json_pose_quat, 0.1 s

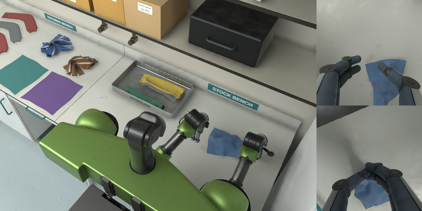R 637 -204 98, 9 0 -100, -98 18 -9, 0, tips 0 -4 145, 12 0 145, -12 4 147. L 577 73 118, 4 0 -100, 100 5 4, 34, tips 0 26 145, 12 -25 147, -12 -25 147. Base. Camera -272 -265 1437, 52 36 -77, 56 -83 -1
{"right": {"position": [0.637, -0.204, 0.098], "rotation": [0.037, -0.640, 0.767, -0.029], "gripper": 0.000, "thumb": [0.000, -0.004, 0.145], "index": [0.012, 0.000, 0.145], "middle": [-0.012, 0.004, 0.147]}, "left": {"position": [0.577, 0.073, 0.118], "rotation": [0.013, 0.690, 0.723, 0.016], "gripper": 0.034, "thumb": [0.000, 0.026, 0.145], "index": [0.012, -0.025, 0.147], "middle": [-0.012, -0.025, 0.147]}, "base": [0.000, 0.000, 0.000]}

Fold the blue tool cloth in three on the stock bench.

{"right": {"position": [0.637, -0.226, 0.075], "rotation": [0.025, -0.638, 0.769, -0.022], "thumb": [0.000, 0.015, 0.133], "index": [0.012, -0.013, 0.138], "middle": [-0.012, -0.013, 0.138]}, "left": {"position": [0.576, 0.059, 0.114], "rotation": [0.012, 0.696, 0.717, 0.012]}}
